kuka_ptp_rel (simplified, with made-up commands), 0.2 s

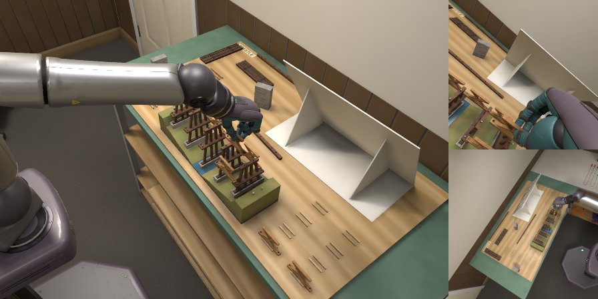R joints 52 17 33 91 8 41 -30, 562 -162 251, 0 0 -100, 100 5 0, 1, tips 15 39 124, 21 56 125, 4 55 124, -10 40 66, -21 39 59. Torso joints 600. Base. Camera 193 -633 861, 39 55 -74, 82 -58 0

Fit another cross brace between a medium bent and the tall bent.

PTP_REL {A1 -2.72, A2 -3.01, A3 0.69, A4 5.80, A5 -0.05, A6 -4.14, A7 2.85}
GRIP(0.1)
